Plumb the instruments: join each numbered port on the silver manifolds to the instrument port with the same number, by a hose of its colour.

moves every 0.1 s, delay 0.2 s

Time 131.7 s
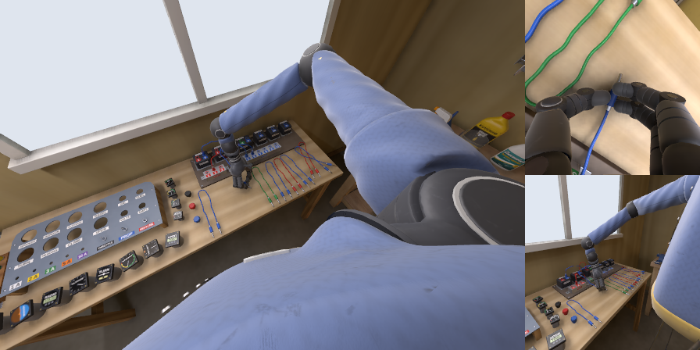C557 R479710376525594476458488410003t500486659i515509659m485513660e545566399 E476557

R499500499m500490496
hold
hold
Rt500509494i500500501
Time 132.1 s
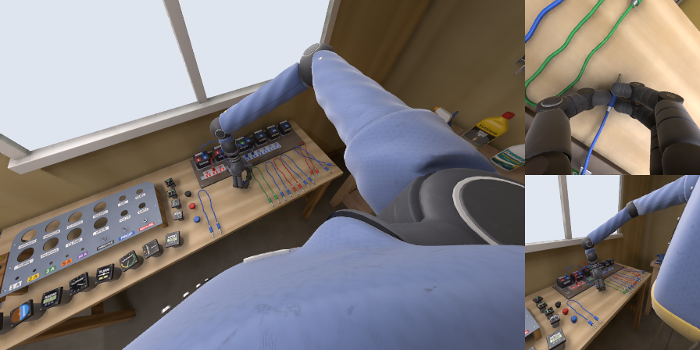C557 R480710377525594476458488410001t500486659i515506658m485513660e545566399 E476557

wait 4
R499487499501499501500
R500471499502499502500
R506455503505498504500
R514448509507496506500e538462503
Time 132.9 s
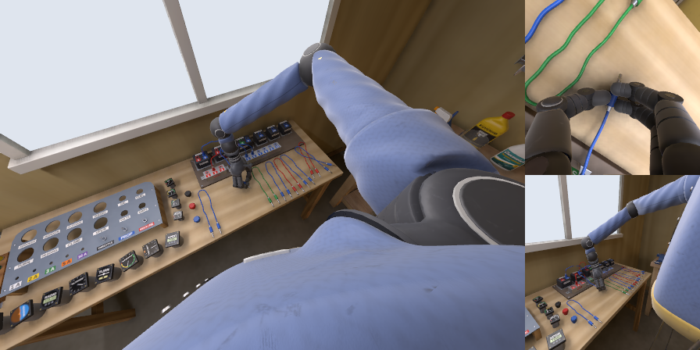C557 R479709376524594476458488410001t500486659i515506659m485513661e546565399 E476557

R526452520509495509500e556461500
R536463529510494511500e571467495
R541471533510494511500e579476490
R540472533510494511500m500489494e578480484
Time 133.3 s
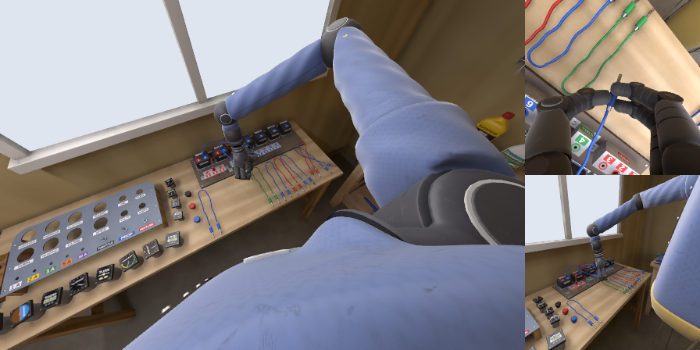C557 R485690381517598487464494407001t500486659i515506659m485513661e563550400 E476557

R538474533510494511500e577484479
R536475531509494512500e579490473
R530473536509494512500t500510493i500501501
R520473544510494513500
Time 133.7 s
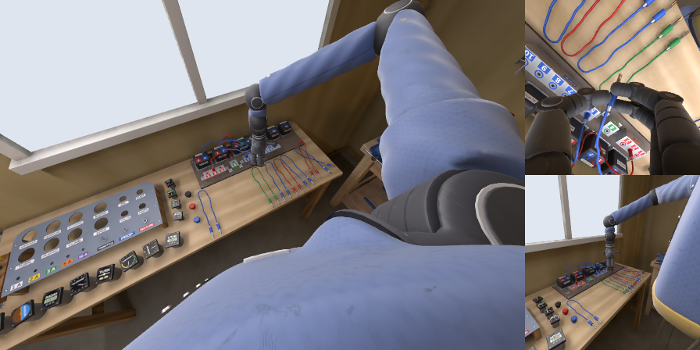C557 R501679396501600502473502404001t500486659i515506659m485513661e594541394 E476557

R510475552511494514500
R501475556510494515500e542503476
R494478558510494515500e531504481
R490481559510493515500e524509485
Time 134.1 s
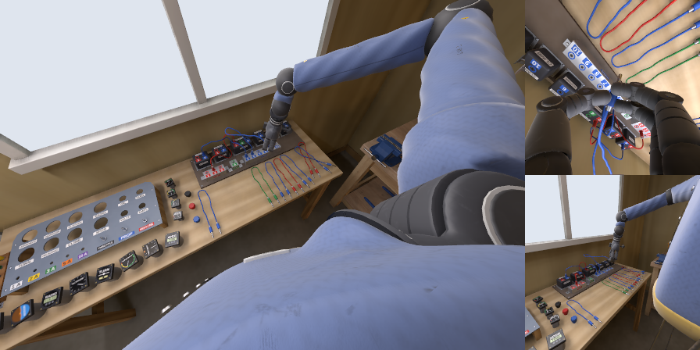C557 R510668415481597515480511403001t500486659i515506659m485513661e621539382 E476557

R485491558509493516500e514516492
R479504556509494516500e502521500
R476522549508495514500e488527508
R477538540505497511500e478533514
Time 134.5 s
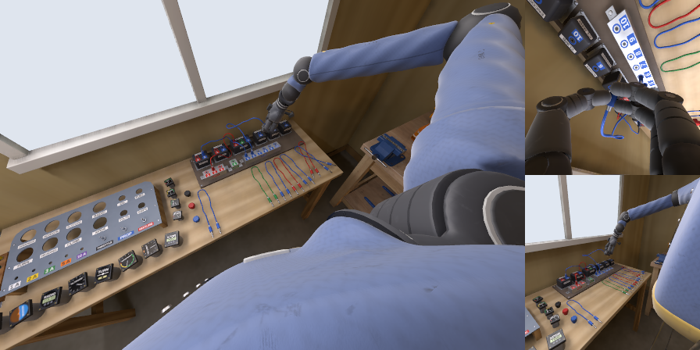C557 R506661440460589523487519403001t500486659i515506659m485513661e630541377 E476557

R482539530503498507500
R488532517
R493520506i500502502
R496508500
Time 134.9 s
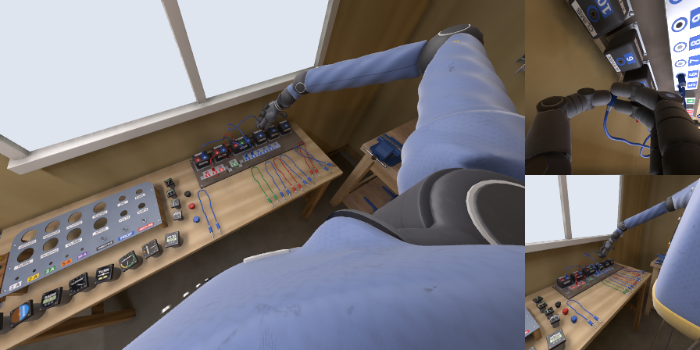C557 R497673459446580526489524404001t500486659i515506659m485513661e623551381 E476557

hold
hold
R499499498501501500500
hold
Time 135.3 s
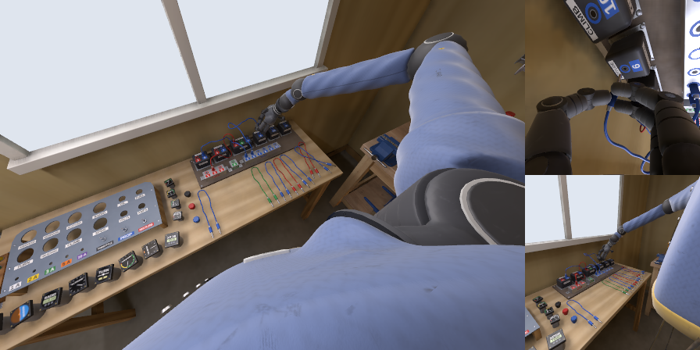C557 R496679461445579527489525404001t500486659i515507659m485513661e620555382 E476557

hold
hold
hold
hold
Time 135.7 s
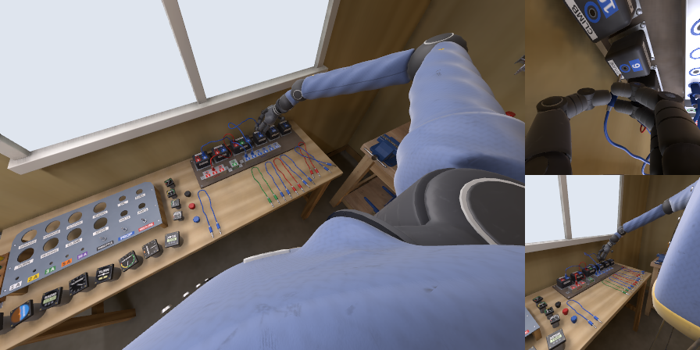C557 R496679461445579528488526404001t500486659i515507659m485513661e620555382 E476557

R500498499
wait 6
R498503498
R497509497i500503503m500488493
R496512496
R496511496
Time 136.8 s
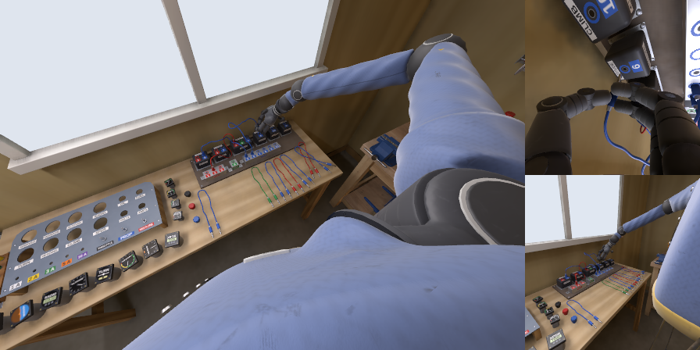C557 R495680461445579528488526404001t500486659i515507659m485513661e620555382 E476557

R495507498t500507495i500502501m500491495
R495504499t500507494
R495502499m500490494
R497501499i500499500
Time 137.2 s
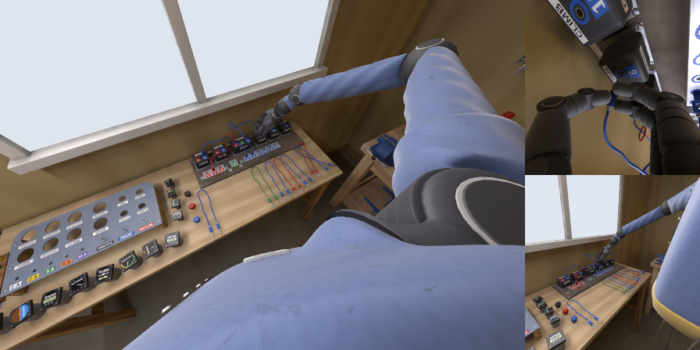C557 R494685460445579528488526404002t500486659i515509661m485513661e618558383 E476557

R498500499
hold
hold
R500499499
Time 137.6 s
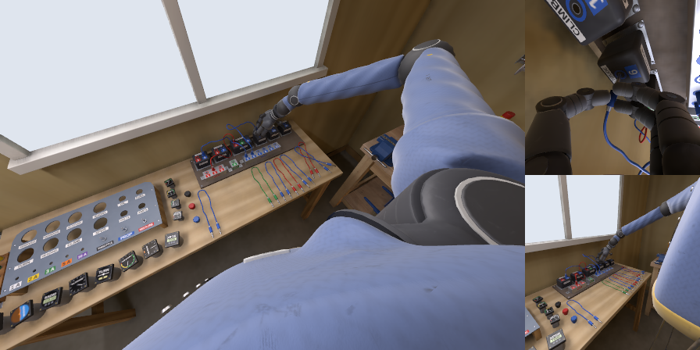C557 R493686460445579528488526404002t500486659i515509660m485512660e617559384 E476557

R503498498
R506497498
R507496498t500509494e504498498
R508496497t500508495m500491495e504498498
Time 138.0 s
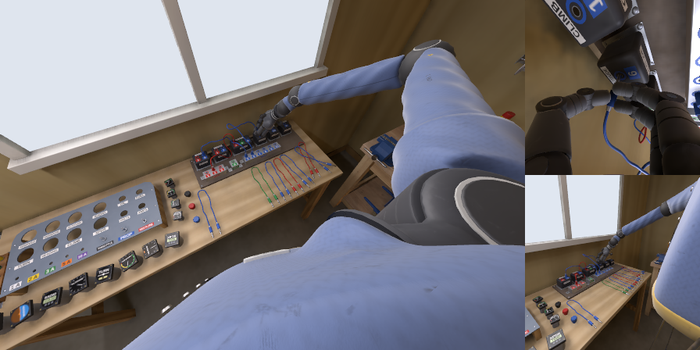C557 R494686460446579528488526404002t500486659i515509661m485513660e617559384 E476557

R508498497t500506497i500498497m500493497e504500498
R507499497t500506496i500497496m500492496e502501499
R505500498t500505497i500498498m500493497
R504499499t500506496m500492496
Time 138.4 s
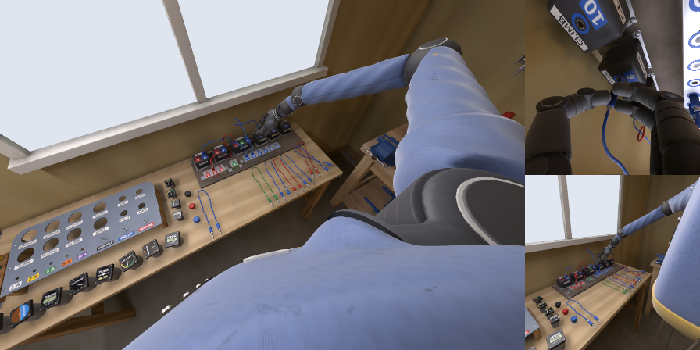C557 R497685460445579528488526404002t500486659i515508659m485513661e620557382 E476557

R503500499t500507495i500499499m500491495
Rt500506496i500499500m500491495
Rt500507496m500490495
Ri500499500m500489494
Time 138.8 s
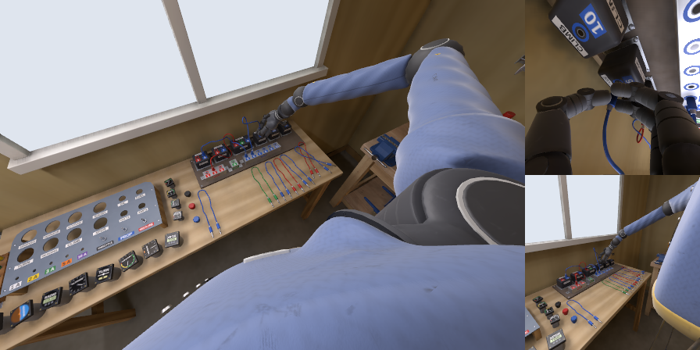C557 R498686459445579528488526404001t500486658i515506658m485514661e621558382 E476557

Rt500508495i500498499m500488493
Rt500509495m500487493
hold
hold
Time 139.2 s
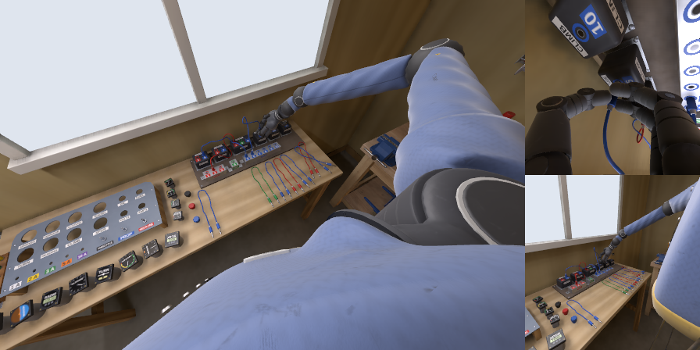C557 R498686460445579528488526404000t500487658i515505657m485514661e621558382 E476557

Rt500511493i500497498
R500500499t500517488i500492495m500481489
R500502499t500519487i500491495m500479488
R500504498t500520486i500492495m500477487
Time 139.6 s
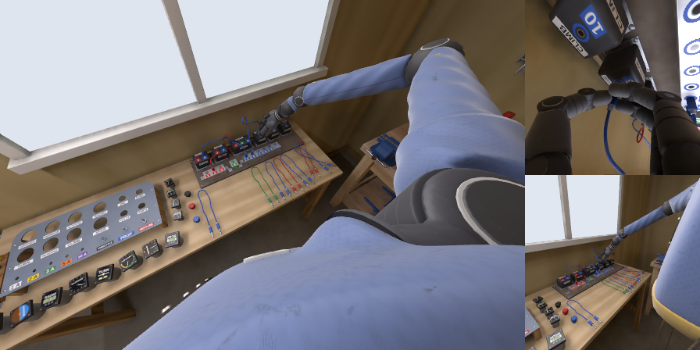C557 R498686460445579528488526404000t500487658i515503656m485515662e621558382 E476557

R500505498
R501506498i500492495
R501507498
R501509497
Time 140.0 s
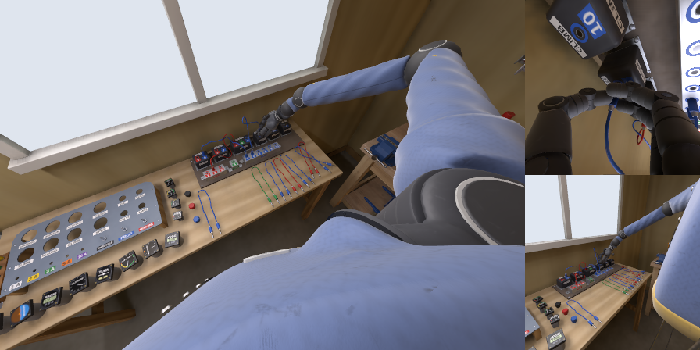C557 R498687460445579528488526404000t500489658i515500655m485515662e620558382 E476557

R501509498499499499500
R501507498497499495500
R501508497495500490500
R501510497494500487500
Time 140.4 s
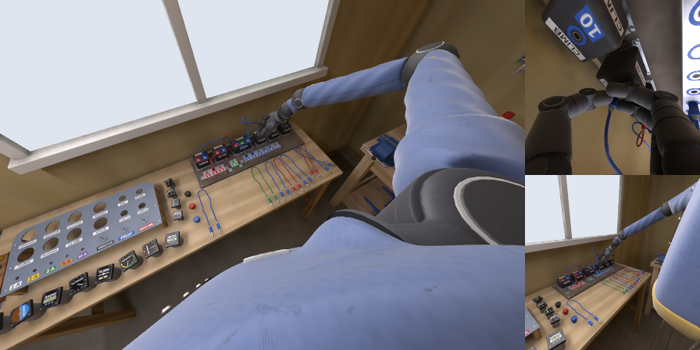C557 R498689460445579527489525404000t500489658i515500656m485515662e619559383 E476557

R502511497494500487500
R503512497494500487500
R503513497494500487500
R503511497
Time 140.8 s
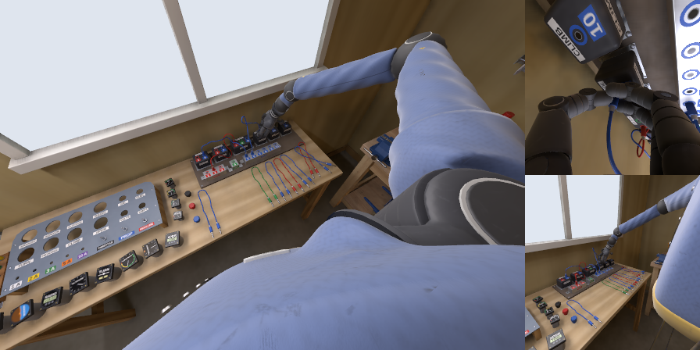C557 R498690461457588521492520402000t500489657i515499655m485515661e611556388 E476557

R503510497
R504510497
R503513497499501499500
R502515497
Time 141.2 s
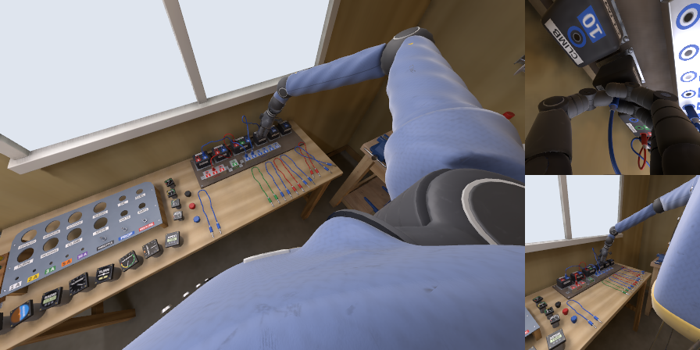C557 R498692461465592517494516401000t500489657i515499655m485515661e604554391 E476557

R502516498
hold
R502516497
R499499500500500500500
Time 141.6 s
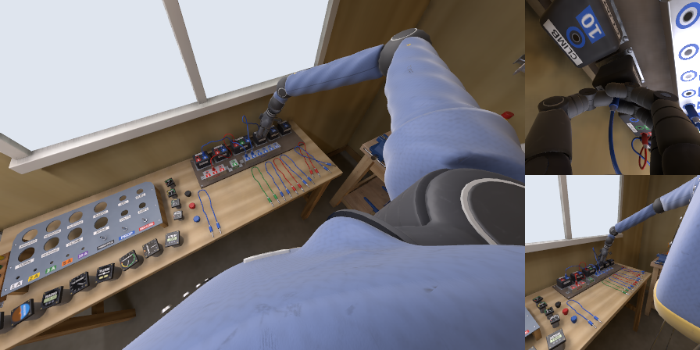C557 R497692462465592516493515401000t500489657i515499655m485515661e602555392 E476557

hold
hold
hold
hold
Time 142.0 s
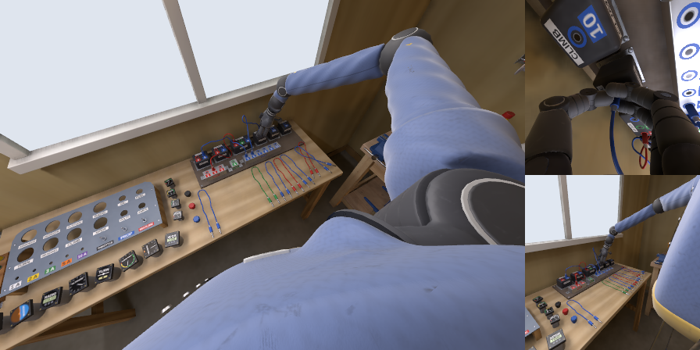C557 R497692461464592516493514401000t500490657i515499655m485516661e602554391 E476557

hold
Rt500510494i500496498m500486494
R500499498t500501500i500499500m500498500
Rt500499500i500501500m500501500
R500498498t500498500i500503500m500502500
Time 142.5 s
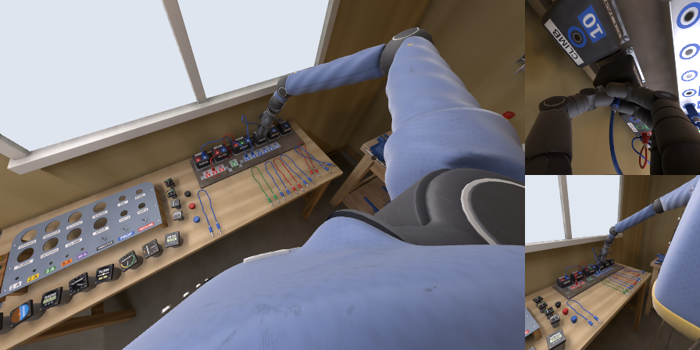C557 R497692461464592516493515401000t500490657i515499655m485515661e603555390 E476557

R504489495t500497499i500504499m500503499
R511477491t500493500i500511501m500506499
R522464484501500499500t500492501i500514503
R530457477t500495501i500512504m500501499e538477483
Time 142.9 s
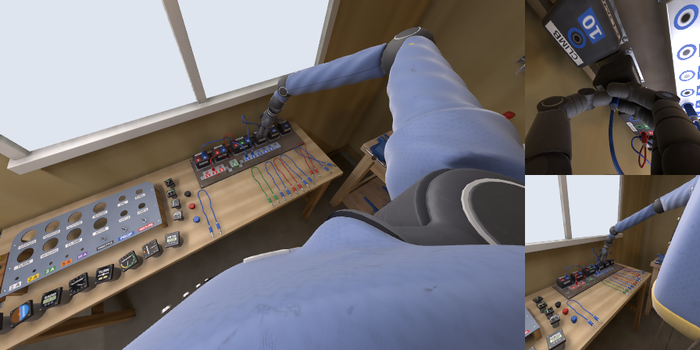C557 R498691460464592516493515401001t500487658i515502656m485518662e605554390 E476557

R523457466500502498500i500508503m500497500
R509463457498504495500m500496499
R490471451496505493500e497482501
R477478448494506492500e482482509
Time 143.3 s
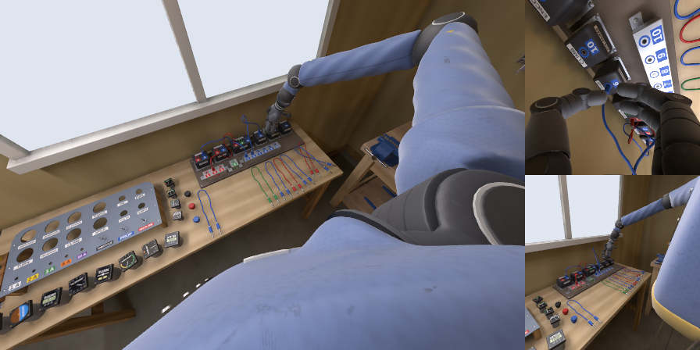C557 R508674451466592518492516402016t500480658i515516659m485521661e619544383 E476557

R472481445493507491500
R472482444493507491500
R472480444493507492500
R473480444493507492500e460486516
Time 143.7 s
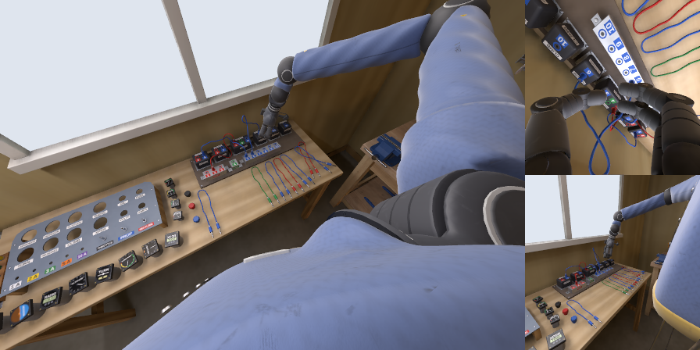C557 R502664430477596515484511402016t500480658i515518660m485519660e615537385 E476557

R473480444493507492500e456484516
R472481444493507492500e454485515
R471483444492508492500e454489514
R471484444492508493500e453491512
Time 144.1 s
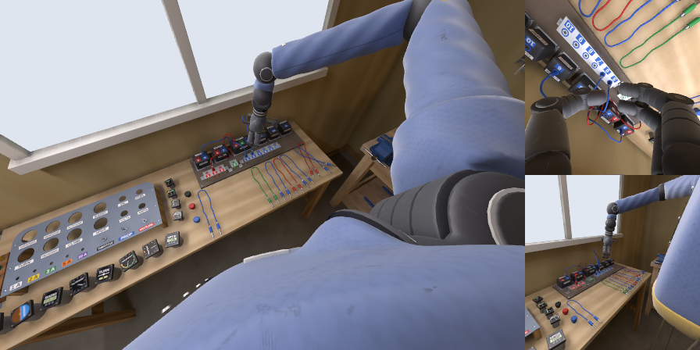C557 R492657407488599508475505403016t500480658i515518660m485519660e601531391 E476557

R471493444491507493500e451494511
R472504443491507493500i500501500
R472513444491507493500
R473518445492507494500
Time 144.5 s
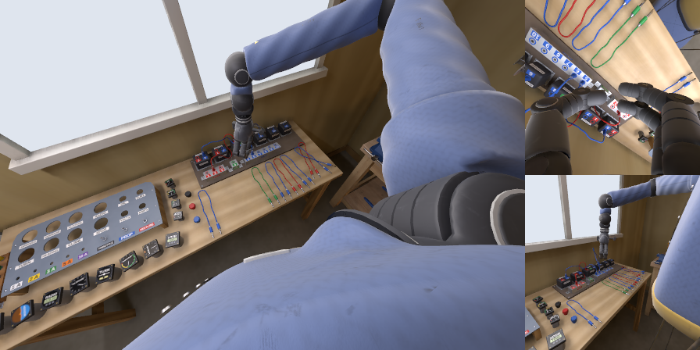C557 R481652384498600499465498407016t500480658i515518660m485519660e582526396 E476557

R473521446492507495500
R474520446491507495500e455525504
R474520447491507495500e456526502
R474520447492507495500e458529501
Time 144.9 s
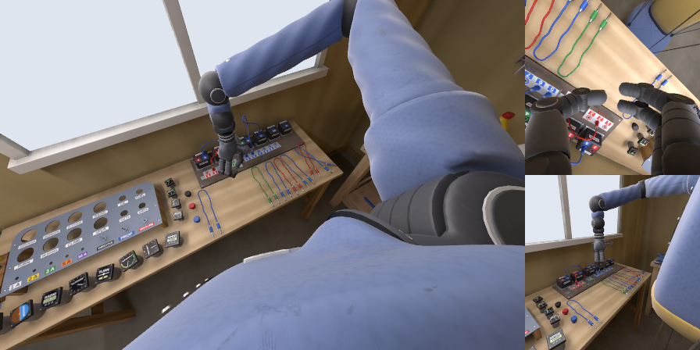C557 R470659362506599488455492411016t500480658i515519660m485519660e560533399 E476557

R473521447492507496500e461532500
R474521447491507497500e466534498
R475522448491507497500e468537496
R476525451492506497500e470539494
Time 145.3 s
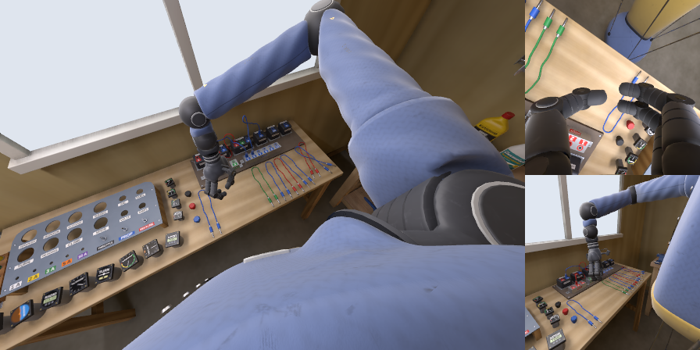C557 R460668339511596475445485418016t500480658i515519660m485519660e541544400 E476557

R482536463494505498500e477542493
R489549478496503499500e487544493
R496558491e494543493
R499558497e497538493
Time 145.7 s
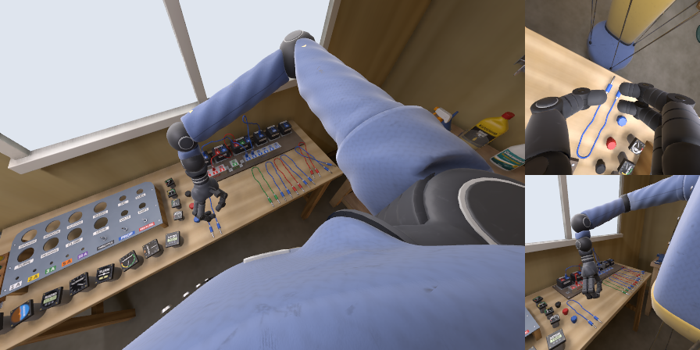C557 R450680320513592464437480425016t500480658i515519660m485519660e527560397 E476557

R500546500
R500530499
R500514499
hold
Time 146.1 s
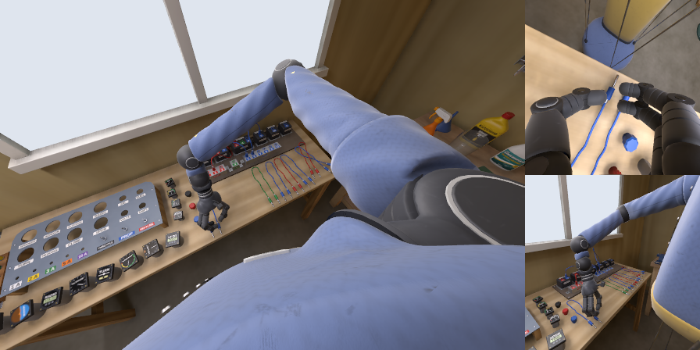C557 R449701318514591462436478426016t500480658i515519660m485519660e524576394 E476557

hold
R500499499
hold
hold
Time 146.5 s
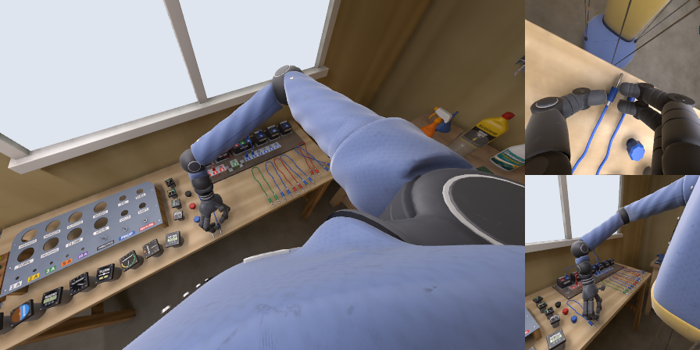C557 R449707318513592462436478426016t500480658i515519660m485519660e524579393 E476557

hold
R499500499
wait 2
R500499499
hold
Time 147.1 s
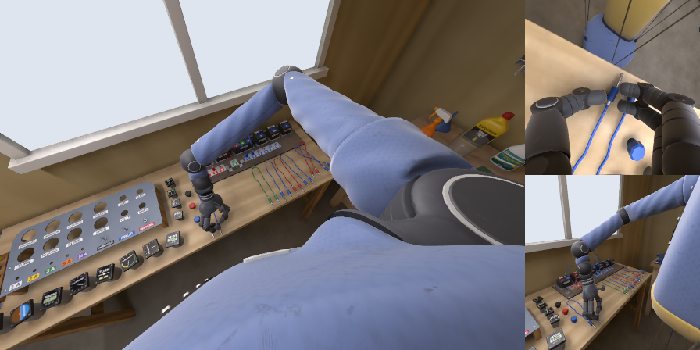C557 R449707318513592462436478426016t500480658i515519660m485519660e524579393 E476557

R500499499497500499500
R499500498493498497500
R500501497492498497500
R499503498496499498500
R500505499499499499500
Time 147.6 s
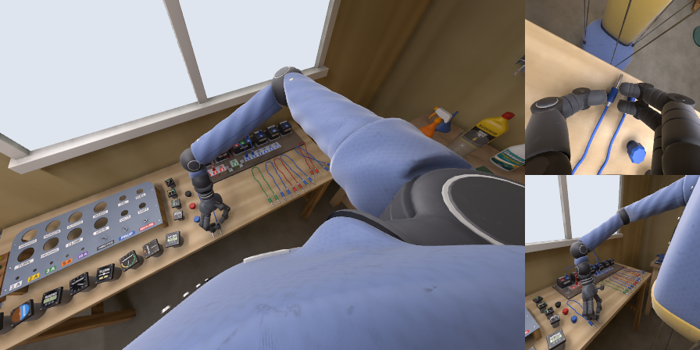C557 R449707318516589457437475426016t500480658i515519660m485519660e523580393 E476557

R500505498
R500504498
R500503499
R500503500
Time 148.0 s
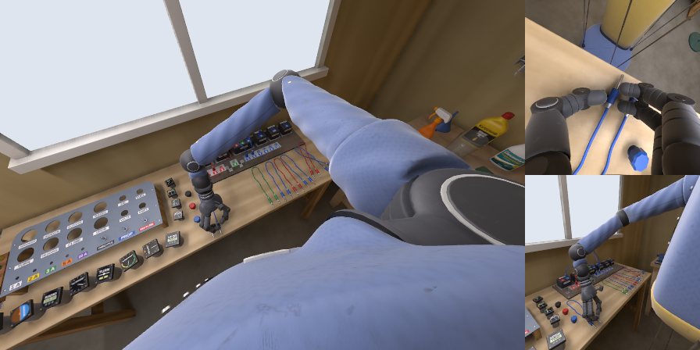C557 R450709317517588455437474426016t500480658i515519660m485519660e522582392 E476557

R500504499
R499499499
Rt500499501
hold
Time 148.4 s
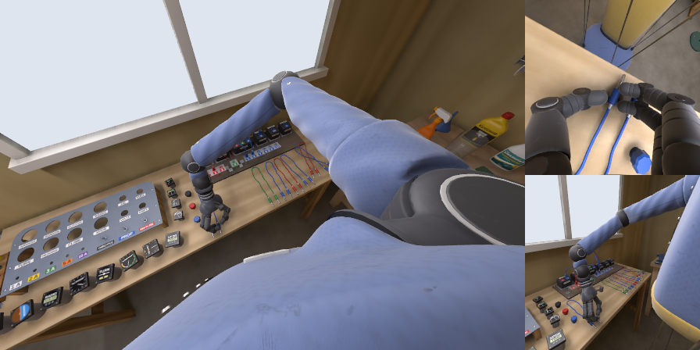C557 R450711318517588455437475426015t500481658i515519660m485519660e522583392 E476557

hold
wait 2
Rt500504500i500496500m500496500
Rt500505500i500495500m500495500
hold
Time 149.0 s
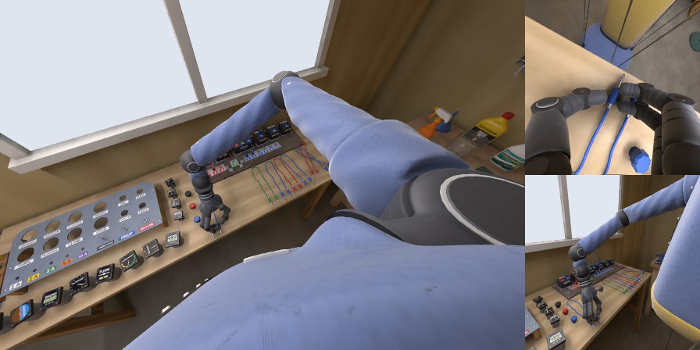C557 R449710318517588455437475426016t500480658i515519660m485519660e522582392 E476557

Rt500503500i500495500m500495500
Rt500500501i500495500m500499500
Rt500498500i500495500m500501500
R500500498i500495500
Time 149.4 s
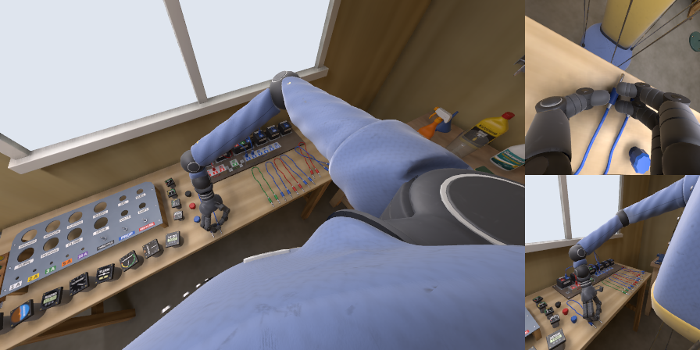C557 R449710318517588455437474426007t500485659i515513660m485514660e522582392 E476557

Rt500502498i500500499m500498499
R500501498t500507497i500499498m500494498
Rt500509495i500497497m500492496
Rt500507497m500493497
